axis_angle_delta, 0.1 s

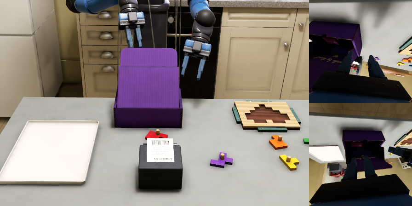R 330 -49 218, 63 18 -75, -27 96 0, 24. L 405 157 138, 64 -24 -73, 24 97 -12, 47. Base. Camera 1677 26 737, -87 0 -49, -1 100 1

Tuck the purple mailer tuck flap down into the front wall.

right position: 2.7 3.8 3.3; rotation: -0.19 0.61 0.77 3.9
left position: 4.2 1.9 0.0; rotation: -0.30 0.55 -0.78 12.2
base: 0.0 0.0 0.0
